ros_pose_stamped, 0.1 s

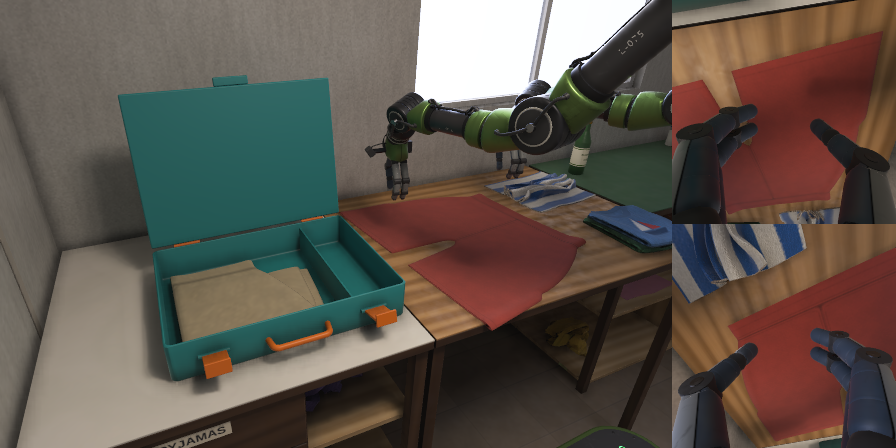R 676 -54 140, 0 0 -100, -97 25 0, 58, tips 0 -38 145, 12 37 146, -12 37 146. L 698 327 140, -1 0 -100, 97 -25 -1, 58, tips 0 38 146, 12 -37 147, -12 -37 147. Base. Camera -256 950 620, 80 -37 -46, -43 -90 -1
right_pose: {position: {x: 0.6759, y: -0.0542, z: 0.1401}, orientation: {x: 0.612, y: -0.791, z: 0.000, w: 0.002}}
right_gripper: {position: 0.0580}
right_thumb: {thumb_x: 0.0000, thumb_y: -0.0381, thumb_z: 0.1454}
right_index: {index_x: 0.0115, index_y: 0.0370, index_z: 0.1464}
right_middle: {middle_x: -0.0115, middle_y: 0.0369, middle_z: 0.1464}
left_pose: {position: {x: 0.6983, y: 0.3271, z: 0.1396}, orientation: {x: -0.791, y: -0.612, z: 0.006, w: 0.001}}
left_gripper: {position: 0.0580}
left_thumb: {thumb_x: 0.0000, thumb_y: 0.0382, thumb_z: 0.1455}
left_index: {index_x: 0.0115, index_y: -0.0370, index_z: 0.1466}
left_middle: {middle_x: -0.0115, middle_y: -0.0368, middle_z: 0.1467}
base: {forward: 0.0000, left: 0.0000, turn_left: 0.000}

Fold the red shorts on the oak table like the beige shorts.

right_pose: {position: {x: 0.6878, y: -0.0554, z: 0.1427}, orientation: {x: 0.612, y: -0.791, z: 0.001, w: 0.000}}
right_gripper: {position: 0.0582}
right_thumb: {thumb_x: 0.0000, thumb_y: -0.0379, thumb_z: 0.1455}
right_index: {index_x: 0.0115, index_y: 0.0375, index_z: 0.1464}
right_middle: {middle_x: -0.0115, middle_y: 0.0364, middle_z: 0.1465}
left_pose: {position: {x: 0.7172, y: 0.3289, z: 0.1426}, orientation: {x: -0.789, y: -0.614, z: 0.002, w: 0.000}}
left_gripper: {position: 0.0585}
left_thumb: {thumb_x: 0.0000, thumb_y: 0.0381, thumb_z: 0.1455}
left_index: {index_x: 0.0115, index_y: -0.0373, index_z: 0.1467}
left_middle: {middle_x: -0.0115, middle_y: -0.0364, middle_z: 0.1468}
